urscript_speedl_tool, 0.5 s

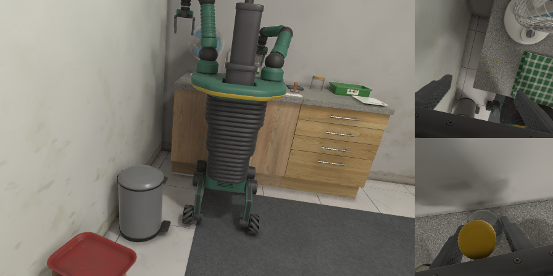R 434 239 2309, 1 95 33, 100 0 -2, 59. L -161 52 2063, 0 100 0, 100 0 -9, 110. Base. Camera 1162, 4 37 93, 100 -10 0

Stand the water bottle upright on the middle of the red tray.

speedl(in_tool([-0.004, -0.008, -0.205, 0.00, -0.01, -0.01]), a=5) # right
rq_move(125) # right
speedl(in_tool([0.000, 0.000, 0.000, 0.00, 0.00, 0.00]), a=5) # left
rq_move(0) # left
set_base([0.000, 0.000, 0.000])
